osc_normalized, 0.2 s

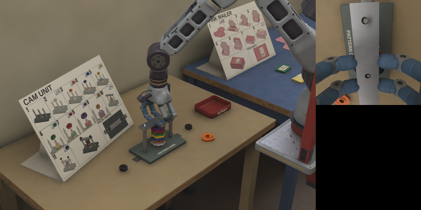R 687 377 889, 0 0 -100, 100 0 0, 22, tips 18 -20 129, 18 18 129, -18 19 130, -18 -19 130. Base. Camera -291 1374 1746, 61 -62 -49, -71 -70 1

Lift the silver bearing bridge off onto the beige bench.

[0.002, -0.001, 0.063, 0.000, 0.000, 0.000, 0.88, 0.000, 0.000, 0.000, 0.000, 0.000, 0.000, 0.000, 0.000, 0.000, 0.000, 0.000, 0.000, 0.000, 0.000, 0.000]
